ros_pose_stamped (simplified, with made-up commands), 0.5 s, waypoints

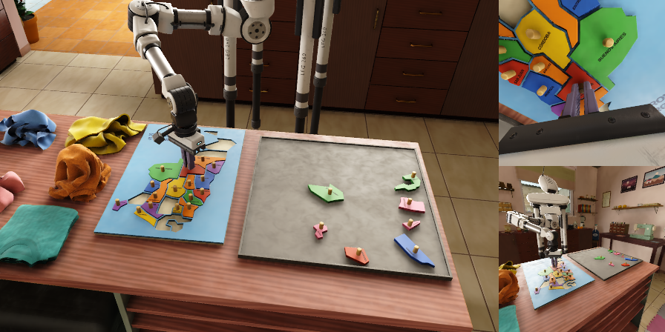R 694 -8 812, 0 1 -100, -29 -96 -1, 9. Base. Camera 1524 566 1631, -70 -32 -64, -41 91 1
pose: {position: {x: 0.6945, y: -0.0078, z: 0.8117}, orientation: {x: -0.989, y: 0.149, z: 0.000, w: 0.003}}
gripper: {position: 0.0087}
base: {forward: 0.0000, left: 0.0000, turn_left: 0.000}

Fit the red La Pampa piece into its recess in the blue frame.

pose: {position: {x: 0.6945, y: -0.0079, z: 0.8098}, orientation: {x: -0.988, y: 0.153, z: 0.000, w: 0.003}}
gripper: {position: 0.0293}
base: {forward: -0.0001, left: -0.0001, turn_left: 0.000}
